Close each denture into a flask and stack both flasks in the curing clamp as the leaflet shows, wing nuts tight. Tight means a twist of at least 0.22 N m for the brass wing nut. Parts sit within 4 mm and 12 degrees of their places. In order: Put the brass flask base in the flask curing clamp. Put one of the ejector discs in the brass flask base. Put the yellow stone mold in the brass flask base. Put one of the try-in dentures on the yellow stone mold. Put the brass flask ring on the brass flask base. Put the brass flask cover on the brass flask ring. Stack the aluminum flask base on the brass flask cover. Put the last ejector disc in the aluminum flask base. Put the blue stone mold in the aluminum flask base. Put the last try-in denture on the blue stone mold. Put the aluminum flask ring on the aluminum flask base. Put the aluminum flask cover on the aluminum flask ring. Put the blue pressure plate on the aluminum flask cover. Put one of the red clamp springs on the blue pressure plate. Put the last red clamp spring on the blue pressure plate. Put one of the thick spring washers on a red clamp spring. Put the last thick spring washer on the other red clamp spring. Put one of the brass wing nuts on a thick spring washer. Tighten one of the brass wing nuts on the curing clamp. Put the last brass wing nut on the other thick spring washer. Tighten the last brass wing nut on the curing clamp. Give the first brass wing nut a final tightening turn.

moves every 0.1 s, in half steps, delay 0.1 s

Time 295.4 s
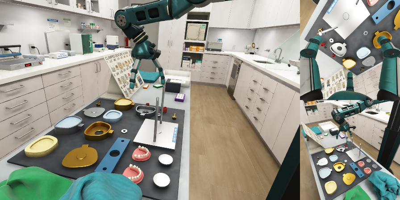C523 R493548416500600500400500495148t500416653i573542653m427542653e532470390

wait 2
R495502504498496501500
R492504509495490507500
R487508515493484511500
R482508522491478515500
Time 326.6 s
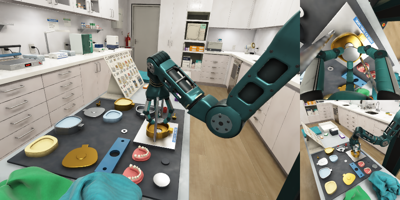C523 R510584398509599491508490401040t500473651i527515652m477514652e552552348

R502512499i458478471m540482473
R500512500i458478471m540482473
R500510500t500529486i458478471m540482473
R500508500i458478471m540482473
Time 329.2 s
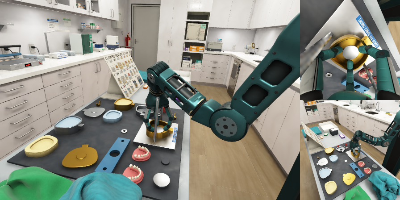C523 R510592398509599491508490401045t500469652i529517652m476514652e555553346

R499488498t500498500i502501500m492504500
R500478500t500493500i506503500m489506500
R500470500i505503500m493504500
R500470500t500494500
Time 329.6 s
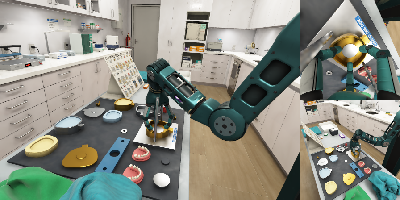C523 R510589398509599491508490401057t500464652i532519652m467519652e554553346

R500476500
R500486500
hold
hold
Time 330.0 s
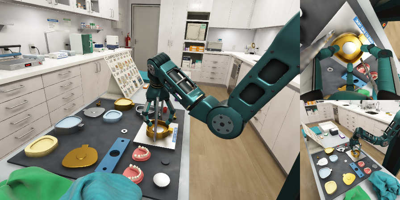C523 R510584398509599491508490401063t500460652i535520652m465520652e553553347

R500500500
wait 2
R496496498504500499500
R490492497510504500500
R480490498511514501500
R470490501511524501500
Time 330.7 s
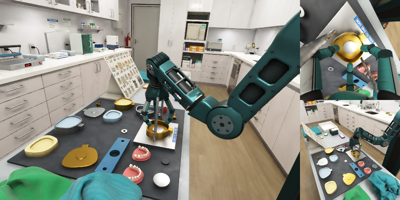C523 R509584398509599494507493400063t500460652i535520652m465520652e552553347

R464494506507532499500
R463498508503536500500
R463500511500536500500
R464502513499536498500
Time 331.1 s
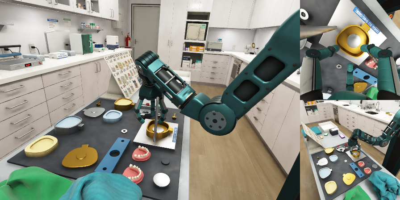C523 R503582399508600497486498401063t500460652i535520652m465520652e546550348

R465504510498536497500
R465504507498536497500
R468502505498532497500
R474502505499526496500t500496500i503502500m497502500
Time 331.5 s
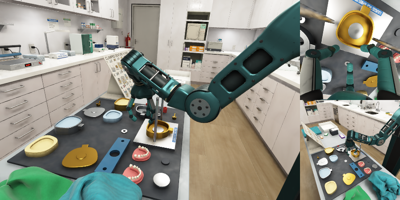C523 R495583401509599494460498408063t500460652i535520652m465520652e536544354

R482502504500518497500t500491500i508505500m492505500
R490502500500512500500t500486500i512507500m488507500
R496500498500506500500t500483500i515509500m485509500
hold
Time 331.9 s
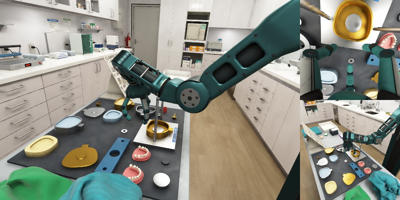C523 R491584402509599492447498415078t500452652i541524652m459524652e531539356

R500500500i507504500
Rt500497501
R498500501500502500500
R493502501500510500500
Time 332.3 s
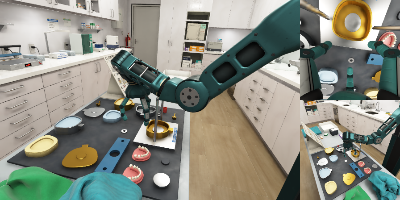C523 R491584401509599492447498415103t500440652i552530652m448530652e531539356

R483504501500520497500
R469508499499536496500
R459512496501550494500
R455514492503560498500
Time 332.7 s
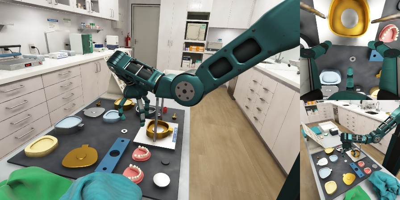C523 R487585401510599490435499424104t500439653i552530652m448530652e526534359

R457512488506564501500
R463510486508566504500
R468506482509566505500
R470506478511568507500
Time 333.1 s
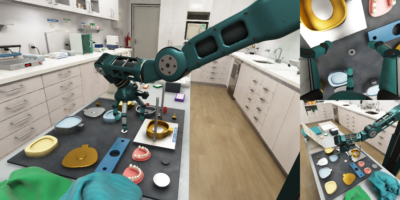C523 R478587399506599490408501460104t500439653i552530652m448530652e515518364

R470504475512572509500
R470504475509576508500
R469502473507578509500
R469496473506580508500
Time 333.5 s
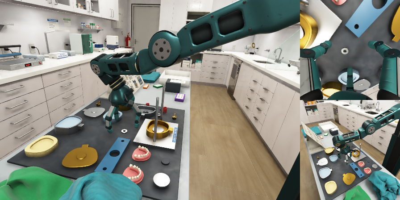C523 R472589394497600498401497511104t500439653i552530652m448530652e510510366

R472496471504580505500
R468490472501582502500
R468488472497582500500
R465486472497582500500e497490502
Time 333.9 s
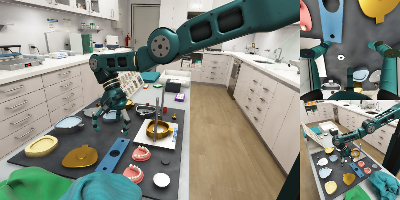C523 R465588388494600504423493563104t500439653i552530652m448530652e509508366

R465488472498584497500e502510496
R462488471496584495500e502506493
R461486472496584495500
R457484475498584494500
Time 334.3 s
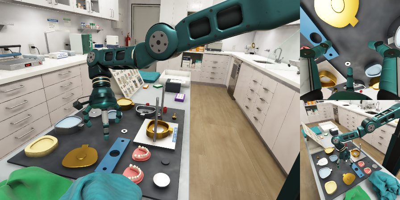C523 R458585382499600505473495596104t500439653i552530652m448530652e508507365

R457486475498586491500
R453486476499586493500
R452486474501584494500
R453488476503582495500
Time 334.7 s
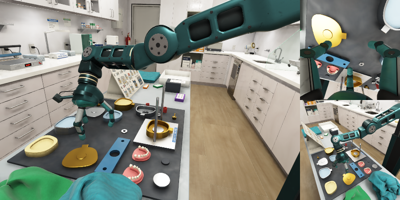C523 R449582377507600502533496594104t500439653i552530652m448530652e508509363

R453486476505582496500
R454486477505582496500
R456486476506580498500
R457486478507576499500
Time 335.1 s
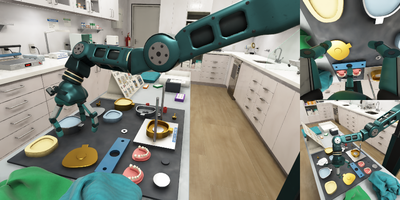C523 R439579371511599499580492559104t500439653i552530652m448530652e507513357

R459488476507572499500
R464490480506562501500
R472490484507550502500
R481494489504534502500
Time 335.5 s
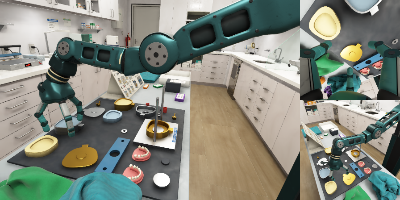C523 R431576367511599497599489511104t500439653i552530652m448530652e505512350

R488496494503520500500
R494498499501510502500
hold
hold
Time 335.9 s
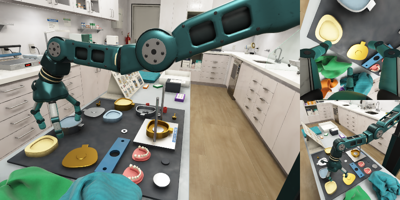C523 R428575366509600498599490493104t500439653i552530652m448530652e503511348

hold
R500504497
R500518500e499516498
R500534500e500534500
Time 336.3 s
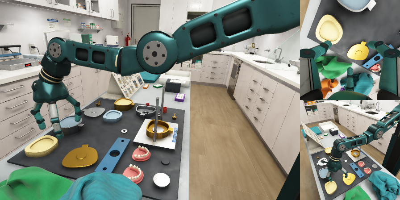C523 R428576365509600498599491493104t500439653i552530652m448530652e504512348

R500544500e500544500
R498542501e499542498
R500532500e500534500
Re500520500
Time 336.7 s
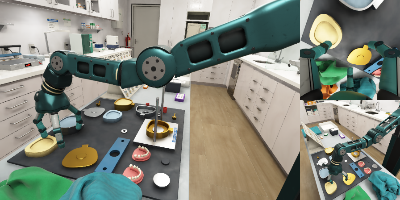C523 R428585365509600498599491493104t500439653i552530652m448530652e504519348

hold
hold
hold
hold
R499508498
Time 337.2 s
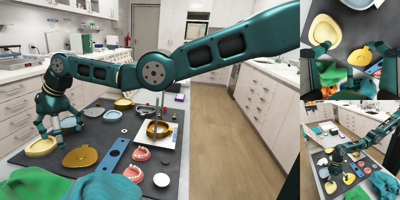C523 R428585365509600498599491493104t500439653i552530652m448530652e504522348

R499516496
R499522496
R501526494
R500522497
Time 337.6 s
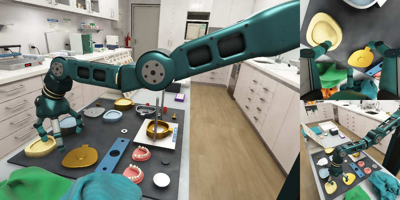C523 R428588365509600497599491493104t500439653i552530652m448530652e503521347

R499518498500498500500
R498510501
R500506500
R507502499500500497500
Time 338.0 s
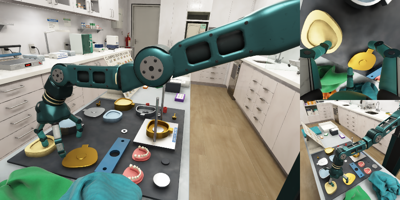C523 R428592364510600498599490494104t500439653i552530652m448530652e502519348

R513498497499500493500
R516494495497500490500
R521494494496500488500
R525494493496500485500t500502499
